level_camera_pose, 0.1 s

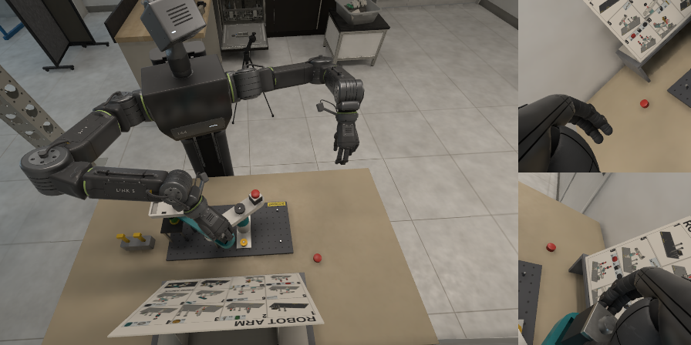R -129 658 266, 0 100 0, 83 0 -55, 29, tips 12 17 104, 20 59 105, 5 59 105, -8 36 47, -18 35 43. L 243 612 509, 0 100 0, -4 0 100, 43, tips 12 -11 104, 20 -67 105, 5 -67 105, -8 -34 55, -18 -32 50. Base. Camera 899, -2 81 59, 100 3 0
R468664316500600500583500445029t500500500i500500500m500500500r500500500l500500500 L561653377500600500496500600043t500500500i500500500m500500500r500500500l500500500 B500500500

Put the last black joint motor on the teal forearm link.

R468665317501600500584499446014t502524493i499489497m499487495 Ll500500499
